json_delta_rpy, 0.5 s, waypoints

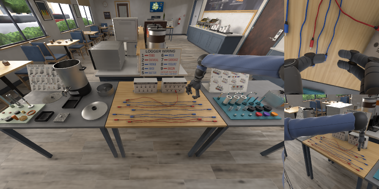R 882 -485 78, 2 -4 -100, 97 25 1, 30, tips 0 -27 158, 15 25 160, -15 26 160. Base. Camera 142 -7 711, 77 1 -64, 0 -100 0

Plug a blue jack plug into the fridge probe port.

{"arm": {"position": {"x": -10.0, "y": -35.8, "z": -45.4}, "rotation": {"roll": 0.2, "pitch": 0.4, "yaw": -14.2}, "thumb": {"thumb_x": 0.0, "thumb_y": -0.7, "thumb_z": 0.1}, "index": {"index_x": 0.0, "index_y": 0.0, "index_z": -0.1}, "middle": {"middle_x": 0.0, "middle_y": 0.1, "middle_z": -0.1}}, "base": {"forward": 0.0, "left": -0.1, "turn_left": 0.0}}
